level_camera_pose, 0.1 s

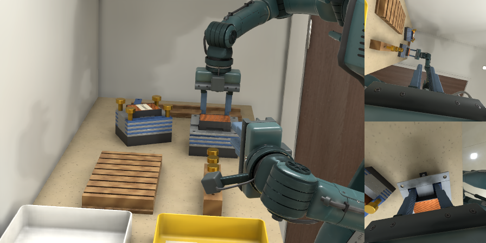R 106 477 1466, 0 100 0, 100 0 -4, 48. L 108 333 930, -23 -1 97, -1 -100 -1, 17. Base. Camera 553, 2 32 95, 100 -5 0
R527619617500600500600500496048 L527583483477499597499400499017 B500500500

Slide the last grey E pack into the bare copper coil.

R527618617500600500600500496055
